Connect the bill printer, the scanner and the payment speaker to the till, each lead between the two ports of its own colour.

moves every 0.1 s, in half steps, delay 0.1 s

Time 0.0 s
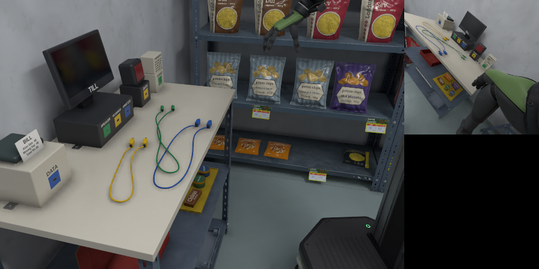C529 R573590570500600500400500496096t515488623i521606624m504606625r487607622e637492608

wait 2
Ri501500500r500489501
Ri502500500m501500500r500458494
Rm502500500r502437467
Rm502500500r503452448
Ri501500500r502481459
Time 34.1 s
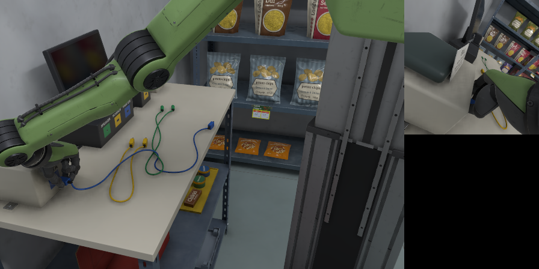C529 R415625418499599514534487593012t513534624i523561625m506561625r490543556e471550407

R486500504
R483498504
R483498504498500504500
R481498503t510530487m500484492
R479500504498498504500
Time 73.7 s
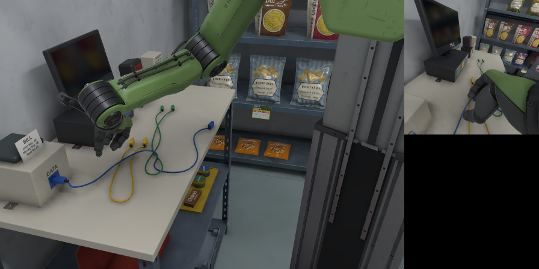C529 R438612438465592515534498594030t514520624i521565625m504565625r489542606e500560451

Rr499502505 B500500430
Rr499503505 B500500425
Rr499503505 B500500421
Rr500503504 B500500419
B500500417
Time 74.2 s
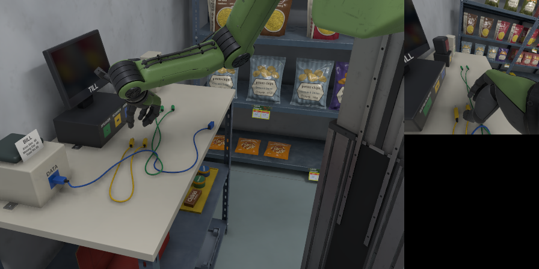C529 R454612474470592524559498581030t514520624i521565625m504565625r488546615e517560469

Rr500501501 B500500417
B500500416
B500500417
B500500418
B500500422
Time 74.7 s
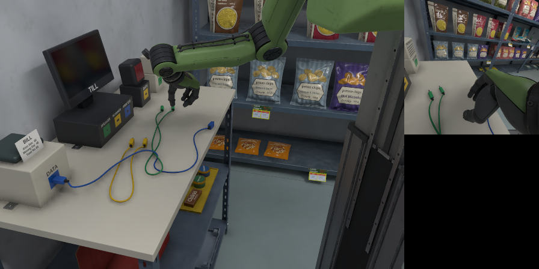C529 R484612507479592532580498559030t514520624i521565625m504565625r488548616e542560484

B500500425
B500500429
B500500435
B500500441
B500500448
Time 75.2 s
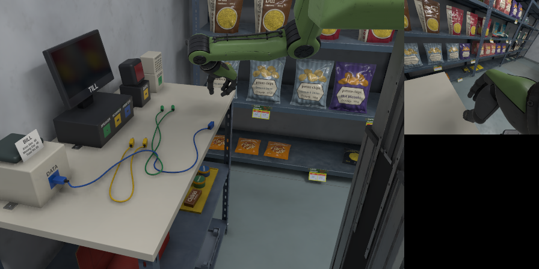C529 R516612528488592536593498536030t514520624i521565625m504565625r488548616e567560490

B500500456
B500500463
B500500471
R497498499 B500500479
B500500489
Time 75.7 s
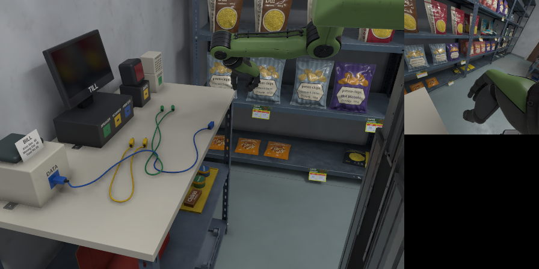C529 R535612535493592537597498522030t514520624i521565625m504565625r488548616e581560491

hold
hold
B500500500
R500492500e500492500
R500478500e500478500
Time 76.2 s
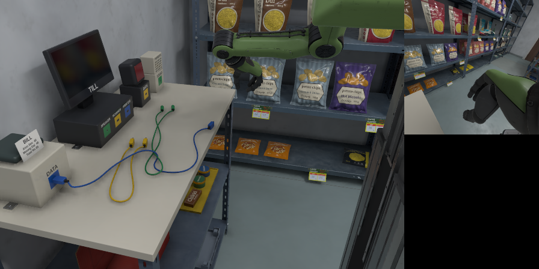C529 R536612536494592538598498521030t514520624i521565625m504565625r488548616e583560490

R500464500e500464500
R500464500e500462500
R500474500e500472500
hold
hold
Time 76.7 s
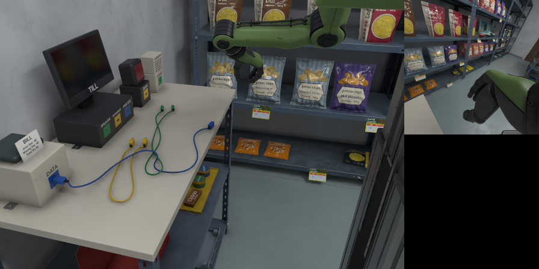C529 R536604536493592538598498521030t514520624i521565625m504565625r488548616e583553490

hold
hold
R470516505497504507500
R440534511494510513500
R415542509490520514500
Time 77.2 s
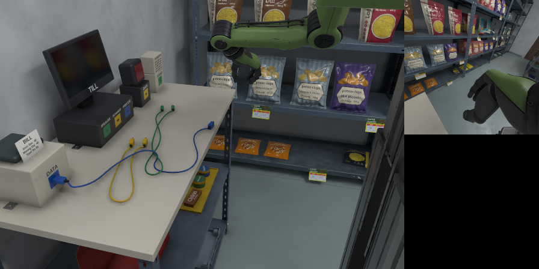C529 R532607537491593536598502519030t514520624i521565625m504565625r488548616e581553490

R405538501484528508500
R410528490479530502500
R420518481478530496500
R431508472478528493500
R438502464477524491500
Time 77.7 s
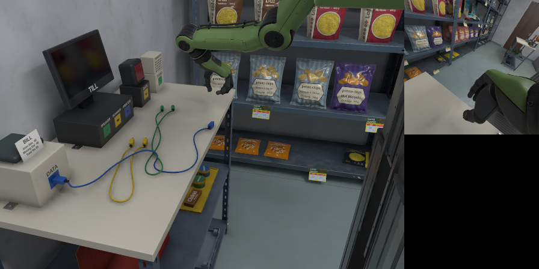C529 R510615534497597522600505493030t514520624i521565625m504565625r488548616e549553487

R446500452475522488500
R452498438476520485500
R465502415479516483500
R479510396481512482500
R499522393487508480500
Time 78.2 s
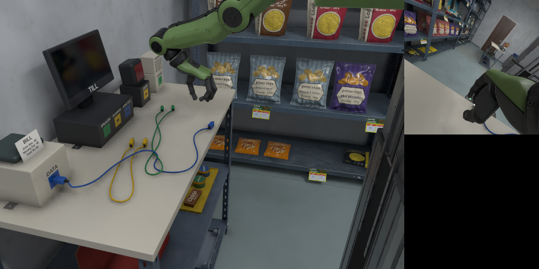C529 R498616516512599501596489475030t514520624i521565625m504565625r488548616e522540484

R513528405492504481500
R520530425497504485500
R517522446499502488500
R510512472
R503504491
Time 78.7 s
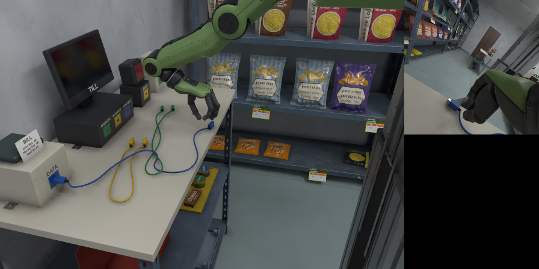C529 R502622495526597496593474472030t514520624i521565625m504565625r488548616e518543474

hold
hold
hold
hold
hold
R509512518504496507500
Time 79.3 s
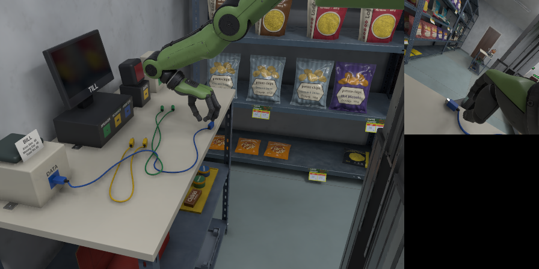C529 R502622495526597496593474473030t514520624i521565625m504565625r488548616e518544473

R519524533508492516500
R528526539511488519500
R529518536511486519500
R530510531509484518500
R528508524510486515500
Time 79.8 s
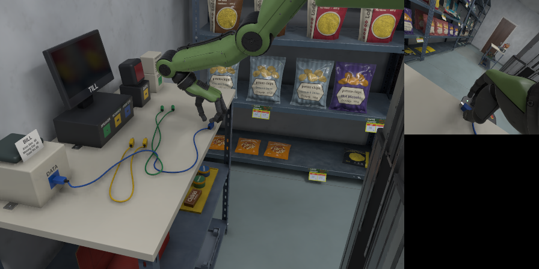C529 R507627503512599505597490480030t514520624i521565625m504565625r488548616e532553474

R519518514507492510500
R506528506
R497522502
R492508503500502500500
R491498504
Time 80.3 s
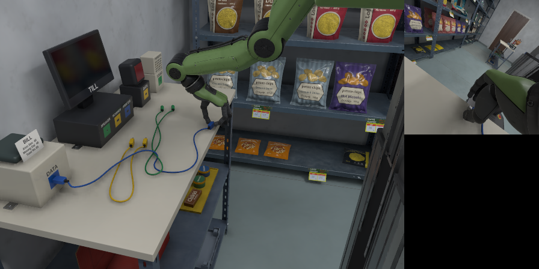C529 R510632506505600508599496485030t514520624i521565625m504565625r488548616e540557474

R492494503
R491492504
R489490505500500500500
R487492506
R487494506500502500500
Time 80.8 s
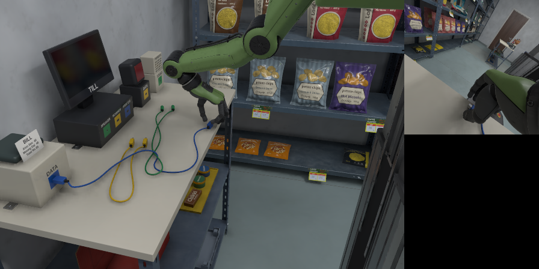C529 R507630508505600508599497484030t514520624i521565625m504565625r488548616e537555474

R487494506
R487494506
R489500505498502501500
R487504506
R489506505
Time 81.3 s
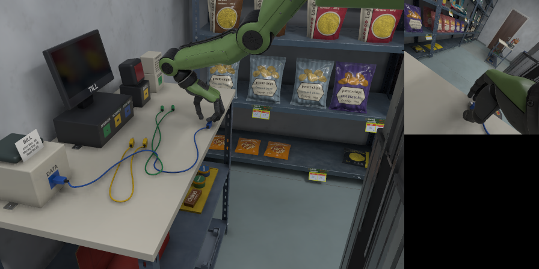C529 R504629509504600507598497482030t514520624i521565625m504565625r488548616e533553476

R491506504498502501500
R494506502
R496504501
hold
Rr500502502
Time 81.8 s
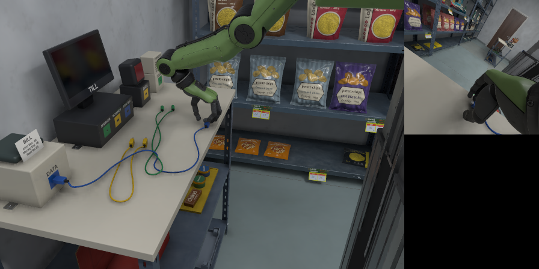C529 R502630510504600506598498481030t514520624i521565625m504565625r489547615e528549477

Rr500503503
Rr500504504
Rr499505504
Rt501510500r499506504
Rr498507503
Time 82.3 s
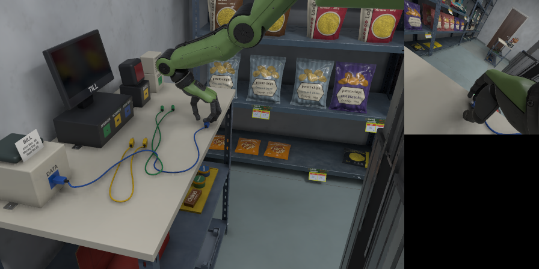C529 R501630510504600506598498481029t514520624i521565625m504565625r489547617e528549477

Rt501508500
Rm500499500r498508502
Rm501498500r499507502
Rm501497499r500506502
Rm501496499r501503502
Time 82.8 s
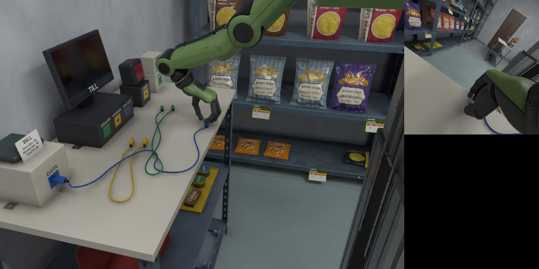C529 R501630510504600506598498481020t515530624i521565625m504566626r488550616e527549477

Rm500496498r501501503
Rm499496498r501498502
Rr500497502
Rm499499500r500499502
Rm499501501r499503502
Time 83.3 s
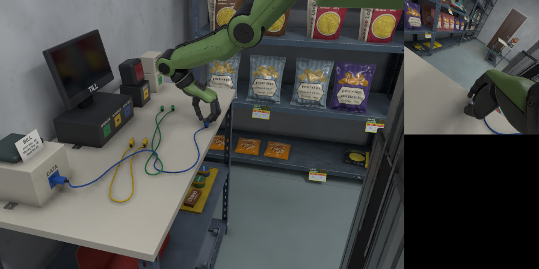C529 R501630510504600506598498481018t515530624i521565625m504562624r489544617e528549477

Rm499504502r497507502
Rm500505502r497509501
R506502494m502505502r497509500
R512502485503498501500m502501500r498509501
R509502477m501498499r501506502
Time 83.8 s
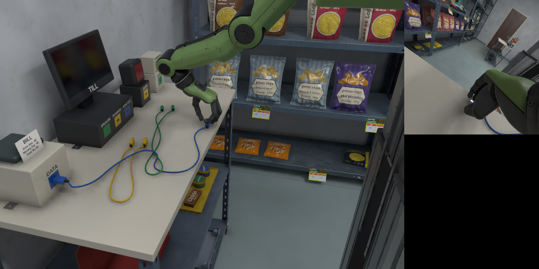C529 R502630509504600507598498481021t515530624i521565625m504568627r487551615e528549477

R502502477m500497498r502501504
R497504481r503494501
R495508482500500500500r502491500
R496512486500502500500r501491499
R496510491r500497501
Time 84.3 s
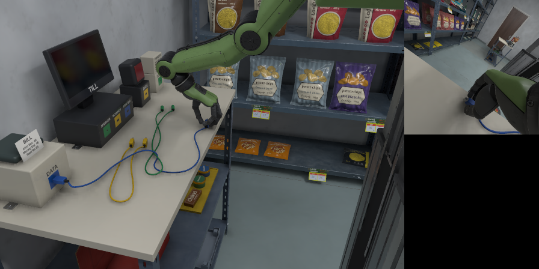C529 R501631504503600507598498482020t515530624i521565625m505565625r490544616e531553474

R497504495r499503501
Rr498506501
hold
hold
R500502500r500501500
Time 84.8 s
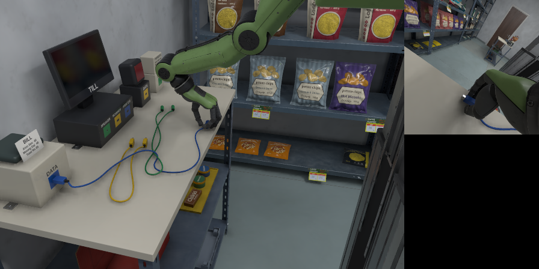C529 R501632503503600507598499481020t515530624i521565625m505565625r488547617e530552473

R502504499500500500500
hold
hold
hold
hold
Rt499506500i503497500m502496500r502487473
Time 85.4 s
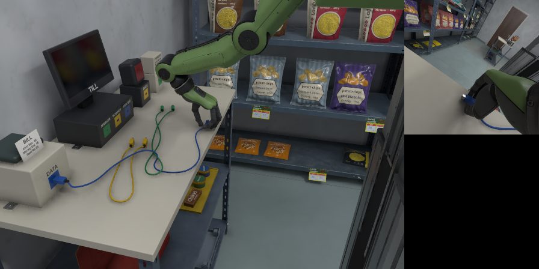C529 R501632503503600507598499481020t516530624i521565625m505565625r488547617e530552473

Rr502493450
Rt499506500i502496500m501496500
Rt500506499i500496500m500496500
Rt500506499i500496500m500496500
Rt500501500m500501500
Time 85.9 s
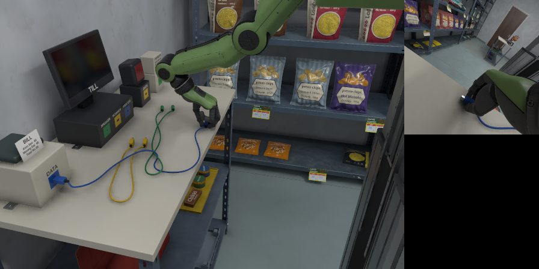C529 R501632503503600507598499481010t515536625i524560625m506560625r490540567e530552473

R500502500t501512496i499495498m500496498r500500498
Rt502523491i498490496m499491496r500500497
Rt504531485i497486494m499486493
Rr500500497
Rt504529486m499486493r500500497
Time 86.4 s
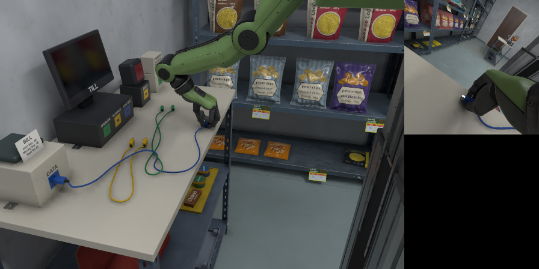C529 R501633503503600507598499481006t515538624i523559625m506560625r490541564e530552473

Ri498485494
Rr500500497
hold
Rr500500497
hold
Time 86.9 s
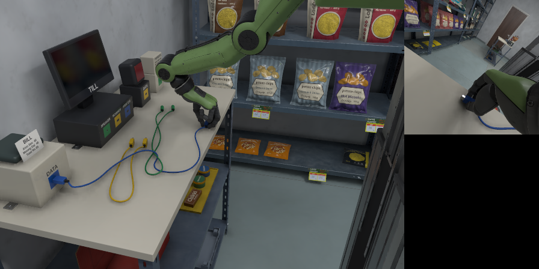C529 R501633503503600507598499481006t515538624i523559625m506560624r490541559e530552473

Rr499501498
hold
R503502501
Rr500501499
hold
R500502500
hold
R498498501
R494494502
R484492506
